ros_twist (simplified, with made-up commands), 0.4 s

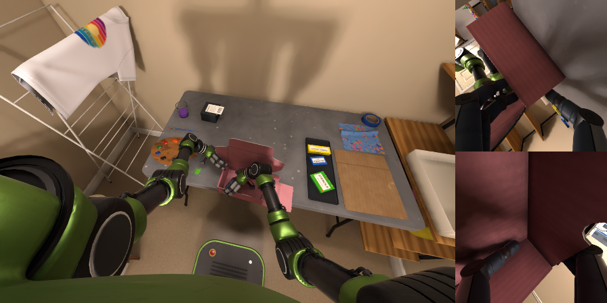R 426 89 792, -49 63 -60, -80 -5 60, 40, tips 0 -27 143, 12 29 145, -12 31 145. L 554 121 819, -37 -90 -25, 67 -7 -74, 49, tips 0 31 144, 12 -44 146, -12 -27 146. Base. Camera 102 15 1649, 54 12 -83, 21 -98 0

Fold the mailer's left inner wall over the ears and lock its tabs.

right_twist: {linear: {x: 0.000, y: 0.000, z: 0.000}, angular: {x: 0.00, y: 0.00, z: 0.00}}
right_gripper: {position: 0.061}
right_thumb: {thumb_x: 0.000, thumb_y: -0.041, thumb_z: 0.005}
right_index: {index_x: 0.000, index_y: 0.052, index_z: 0.006}
right_middle: {middle_x: 0.000, middle_y: 0.050, middle_z: 0.006}
left_twist: {linear: {x: -0.002, y: 0.000, z: 0.000}, angular: {x: 0.00, y: 0.00, z: 0.00}}
left_gripper: {position: 0.034}
left_thumb: {thumb_x: 0.000, thumb_y: 0.000, thumb_z: 0.000}
left_index: {index_x: 0.000, index_y: 0.000, index_z: 0.000}
left_middle: {middle_x: 0.000, middle_y: 0.000, middle_z: 0.000}
cmd_vel: {linear: {x: 0.000, y: 0.000}, angular: {z: 0.000}}
